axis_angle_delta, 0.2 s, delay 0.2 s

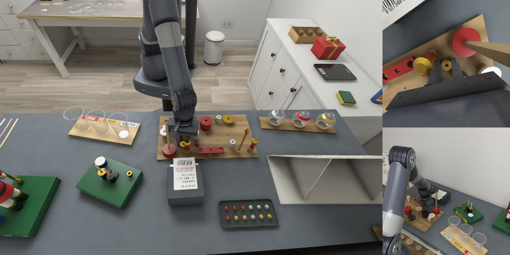R 448 263 24, 14 2 -99, 16 -99 0, 26. Base. Camera 839 378 667, -59 -13 -79, -25 97 3

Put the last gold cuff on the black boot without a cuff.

position: 0.0 0.0 1.0; rotation: 0.71 -0.57 0.42 0.1; gripper: 0.0
